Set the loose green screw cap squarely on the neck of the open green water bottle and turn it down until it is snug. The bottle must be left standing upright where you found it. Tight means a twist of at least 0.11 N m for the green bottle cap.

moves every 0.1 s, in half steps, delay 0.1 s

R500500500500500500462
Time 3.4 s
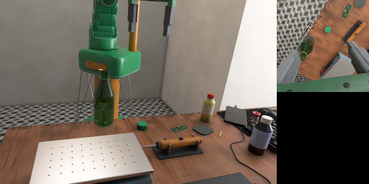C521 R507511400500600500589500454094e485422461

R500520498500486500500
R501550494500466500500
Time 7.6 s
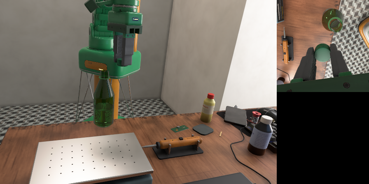C521 R488532393501600500434501575030e474433452

R444508505500448500500
R468504502498472500500
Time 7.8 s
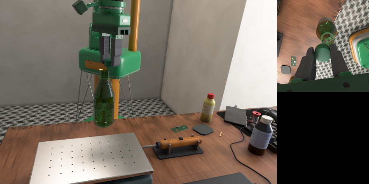C521 R480533394500600501418500557030e468432452

hold
R500498498500498502500
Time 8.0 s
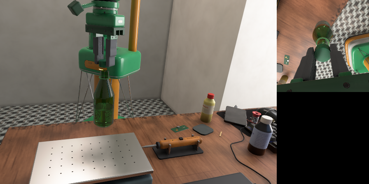C521 R477534394500600500414500551030e465432452

hold
hold
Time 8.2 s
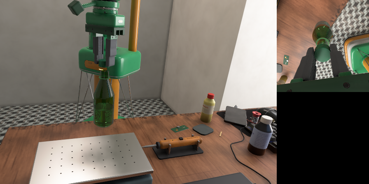C521 R477534394500600500413500550030e465432452

hold
hold
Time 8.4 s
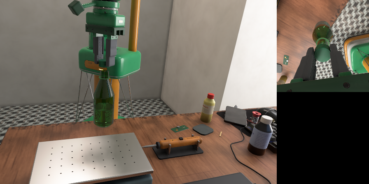C521 R477534394500600500413500550030e465432452

R500502500
R500506500
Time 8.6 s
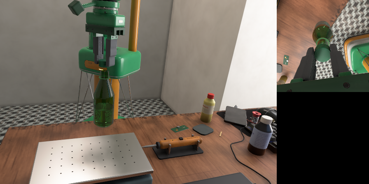C521 R477534394500600500413500550030e465432452

R500508502
R500508502
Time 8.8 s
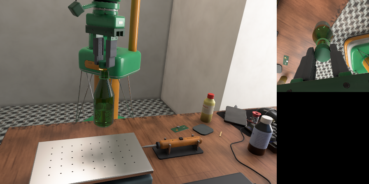C521 R477535394500600500413500550030e465433452

R500508500
R500510500
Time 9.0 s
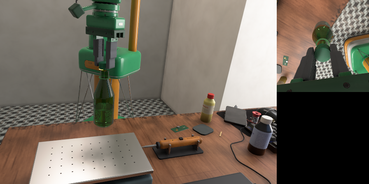C521 R478535394500600500413500550030e465433452

R500510500
R500510502
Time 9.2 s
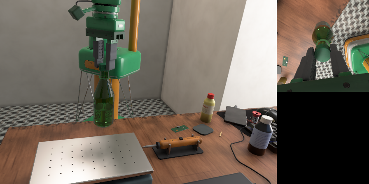C521 R478537394500600500413500550030e465434451

R500510502
R500510500
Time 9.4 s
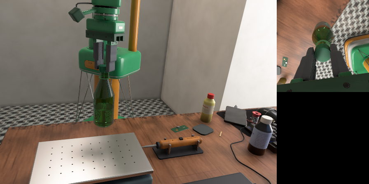C521 R478538394500600500413500550030e466434451

R498510500
R500510502
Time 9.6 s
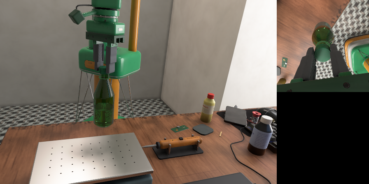C521 R478539394500600500413500550030e466435451

R500510502
R500510500
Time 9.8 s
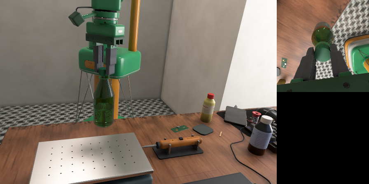C521 R478540394500600500413500550030e466436451

R500508500
hold
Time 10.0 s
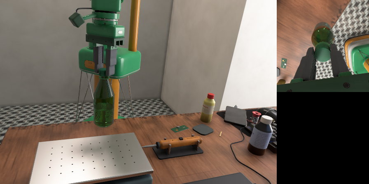C521 R478540394500600500413500550030e466436450

R500500500
hold
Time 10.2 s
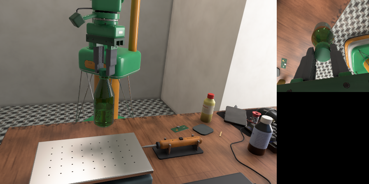C521 R478540394500600500413499550030e466436450

hold
hold
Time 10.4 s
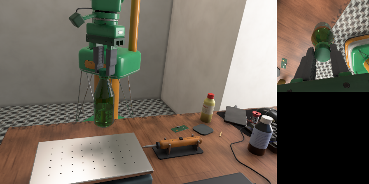C521 R478540394500600500413500550030e466436450

hold
hold
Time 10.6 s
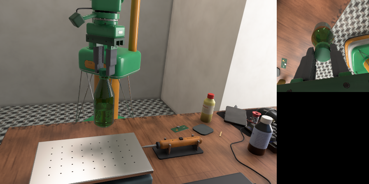C521 R478540394500600500413500550030e466436450

R498502500500514500500
R498508500500536500500
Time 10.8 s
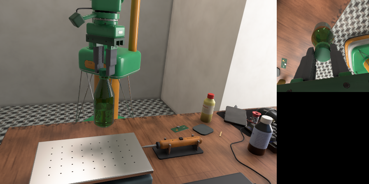C521 R478540394500600500414500551030e466436450

R500512502500554500500
R500516502500564500500
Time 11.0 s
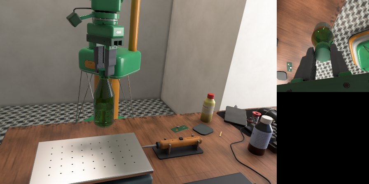C521 R478540394500600500424500565030e466436450

R498516500500568500500
R498516500500570500500
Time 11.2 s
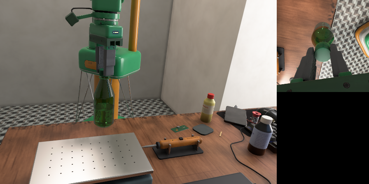C521 R478540394500600500442500581030e466436451

R498516500500572500500
R498516500500572500500
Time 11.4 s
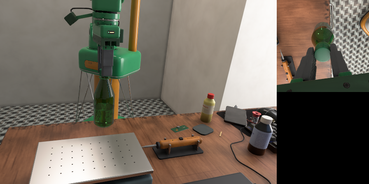C521 R478540394500600500465500594030e467436450

R498518500500570500500
R498518500500570500500
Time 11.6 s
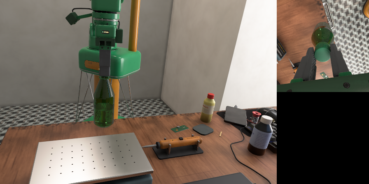C521 R478540394500600500484500599030e467435450

R498516500500572500500
R498516500500570500500
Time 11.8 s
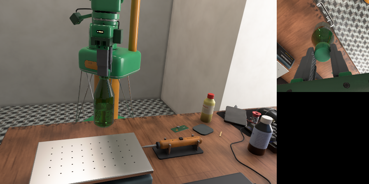C521 R478540394500600500517500599030e467435450

R498518500500570500500
R498518500500572500500
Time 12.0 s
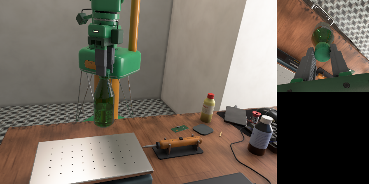C521 R478541394500600500542500591030e468435451

R498518500500572500500
R498516500500570500500
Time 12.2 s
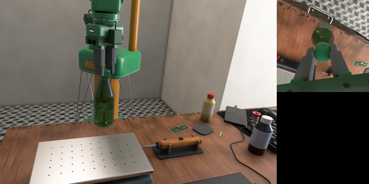C521 R478541394500600500559500580030e468435451

R498516500500570500500
R498516500500572500500
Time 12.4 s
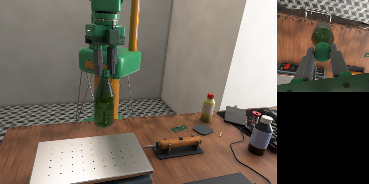C521 R478541394500600500582500557030e469436451

R498518500500572500500
R498518500500570500500
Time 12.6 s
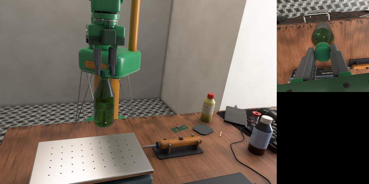C521 R478541394500600500594500533030e469436451

R498518502500570500500
R498516502500570502500
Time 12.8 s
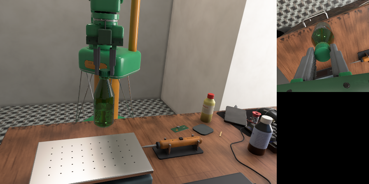C521 R478541394500600500600500508030e469436451

R498516500500572500500
R498518500502572500500
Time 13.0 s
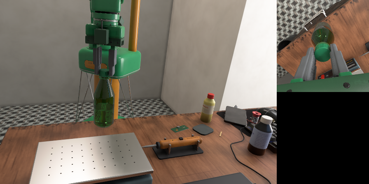C521 R478541394500600500598500482030e470436451

R498518500502570500500
R498518502500570500500
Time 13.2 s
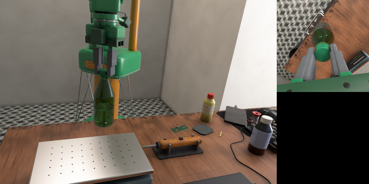C521 R478541394500600500590500456030e470436451

R498518502500572500500
R498518500500572502500
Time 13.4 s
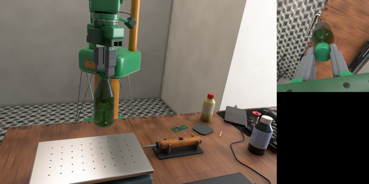C521 R478541394500600500575500434030e470436451

R498518500500570500500
R498516502500570500500
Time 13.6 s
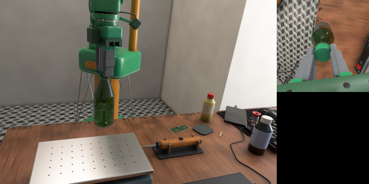C521 R478541394500600500555500417030e471437451

R498516502500572500500
R498518500500570500500
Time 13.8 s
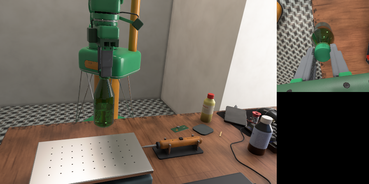C521 R478541394500600500532500405030e471437452

R498518500502566500500
R498518502502558500500
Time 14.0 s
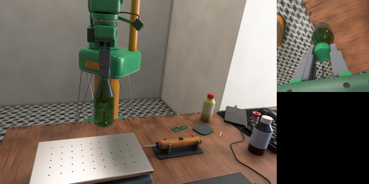C521 R478541394500600500507500400030e471437452

R498516502500550500500
R498516502500546500500
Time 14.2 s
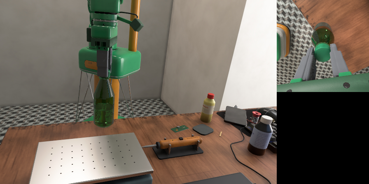C521 R478541394500600500486500401030e471437452

R498516500500546500500
R498516500500548500500
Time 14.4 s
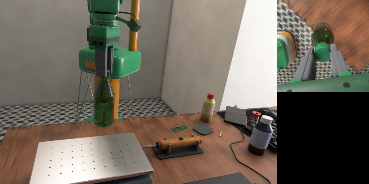C521 R478541394500600500470500405030e471437452

R498516500500542500500
R498518502502530500500
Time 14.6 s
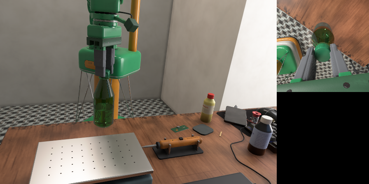C521 R478541394500600499454500411030e472437452

R500500500500494500500
hold
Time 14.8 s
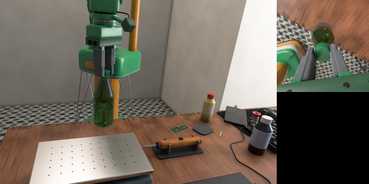C521 R477541394500600500449500414030e471438452

hold
hold
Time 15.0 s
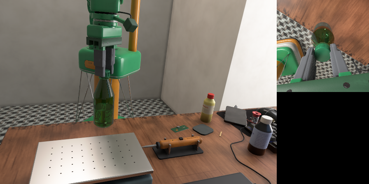C521 R478541394500600499454500411030e472437452

hold
R500500500500500500526
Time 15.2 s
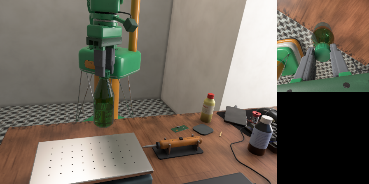C521 R478541394500600499454500411030e472437452

hold
hold
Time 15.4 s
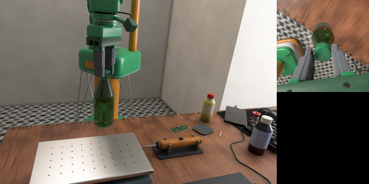C521 R478541394500600499454500411042e472438452

hold
R500494500
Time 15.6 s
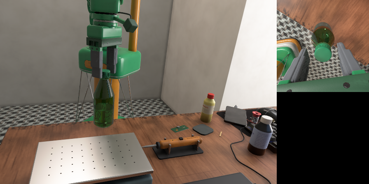C521 R478541394500600499454500411056e472438452

R500474500
R500450500
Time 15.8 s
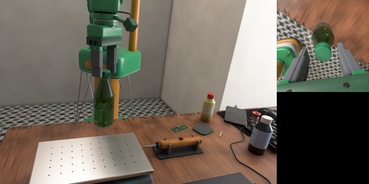C521 R478541394500600499454500411056e472437452

R500424500
R500406498
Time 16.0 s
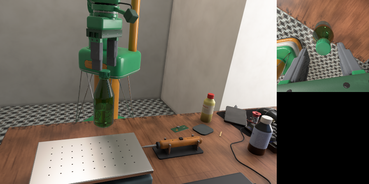C521 R478534394500600500454500411056e471435454

R500410500
R500430500
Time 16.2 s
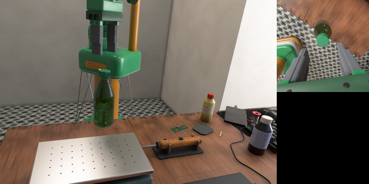C521 R478523394500600499454499411056e471429456

R500462500
hold
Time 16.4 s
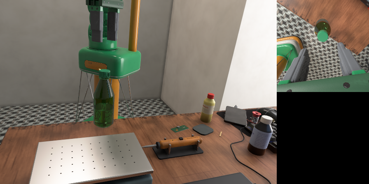C521 R477516394500600499454499411056e470425458

R500500500
hold
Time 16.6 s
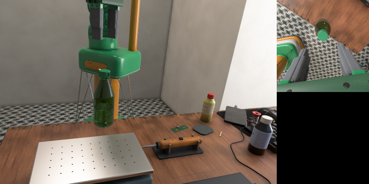C521 R478516394500600499454499411056e470425458

hold
hold
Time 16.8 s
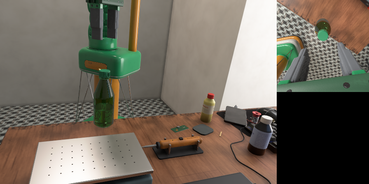C521 R478516394500600499454500411056e470425458

hold
hold
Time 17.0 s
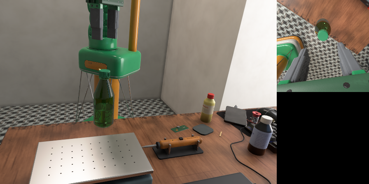C521 R478516394500600499454500411056e470425458

hold
hold
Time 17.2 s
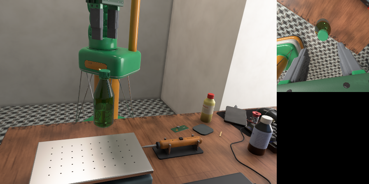C521 R478516394500600499454500411056e469425458

hold
hold
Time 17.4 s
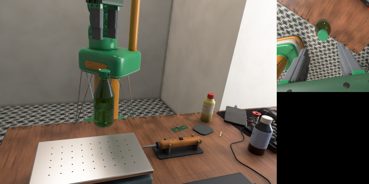C521 R478516394500600499454500411056e469425458

hold
hold
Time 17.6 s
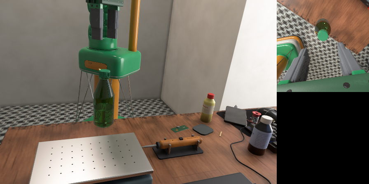C521 R478516394500600499454500411056e469425458

hold
hold
